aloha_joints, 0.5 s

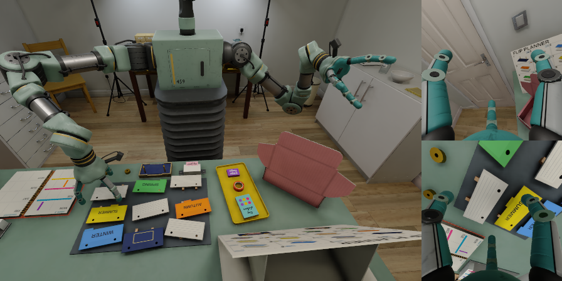R joints 103 54 -124 105 114 -77 70, 468 -331 61, 0 1 -100, 100 -2 0, 126, tips 0 -79 146, 58 34 151, -58 34 151. L joints 12 48 43 141 76 -97 143, 438 487 394, 98 17 -7, 17 -98 7, 142, tips 0 82 147, 71 -41 147, -71 -41 147. Torso joints 353. Base. Camera 914 -15 627, -76 10 -64, 12 99 1
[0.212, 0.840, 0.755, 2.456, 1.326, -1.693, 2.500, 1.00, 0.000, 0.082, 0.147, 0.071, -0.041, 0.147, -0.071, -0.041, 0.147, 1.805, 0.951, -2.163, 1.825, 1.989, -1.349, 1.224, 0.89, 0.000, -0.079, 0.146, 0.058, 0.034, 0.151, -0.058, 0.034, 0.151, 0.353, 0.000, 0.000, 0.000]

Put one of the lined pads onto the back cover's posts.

[0.211, 0.840, 0.756, 2.457, 1.326, -1.693, 2.500, 1.00, 0.000, 0.082, 0.147, 0.071, -0.041, 0.147, -0.071, -0.041, 0.147, 1.805, 0.951, -2.163, 1.826, 1.988, -1.349, 1.225, 0.53, 0.000, -0.064, 0.147, 0.030, 0.018, 0.149, -0.030, 0.018, 0.149, 0.353, 0.000, 0.000, 0.000]
